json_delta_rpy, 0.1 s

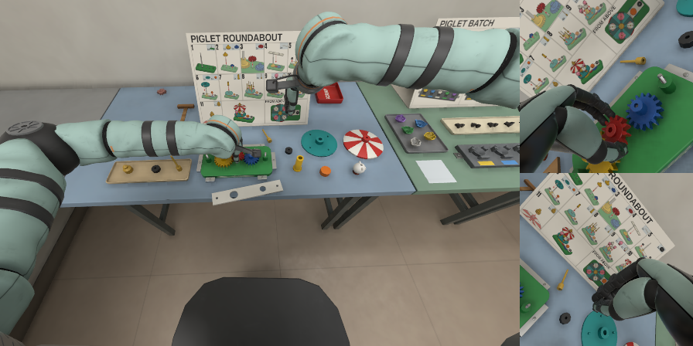R 562 -69 209, -1 1 -100, 100 7 -1, 0, tips 13 36 104, 20 42 105, 5 42 105. L 539 79 56, 0 0 -100, -100 -1 0, 33, tips 12 -15 104, 20 -61 105, 5 -61 105. Base. Head 1 46. Camera 170 1 518, 54 1 -84, 2 -100 0

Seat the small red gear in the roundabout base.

{"left": {"position": {"x": 0.9, "y": 0.1, "z": -0.3}, "grip": 0.23}}
